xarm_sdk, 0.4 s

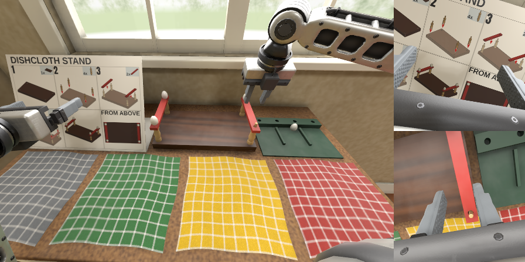R 458 -321 166, 27 -10 -96, -35 -94 0, 37. L 507 202 217, 96 -17 -21, -18 -98 0, 110. Base. Head -18 42. Camera 119 -26 407, 71 -23 -67, -31 -95 0
right.set_servo_cartesian([457.6, -321.1, 165.6, 179.9, -16.7, -20.5])
right.set_gripper_position(285)
left.set_servo_cartesian([507.3, 202.1, 216.5, -179.2, -78.0, -11.1])
left.set_gripper_position(850)
base.move(0.0, 0.0, 0.0)
head.move(-18.0, 42.1)

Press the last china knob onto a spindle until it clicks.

right.set_servo_cartesian([446.4, -412.2, 159.4, 180.0, -13.7, -20.5])
left.set_servo_cartesian([507.2, 202.0, 216.6, -179.1, -78.0, -11.1])
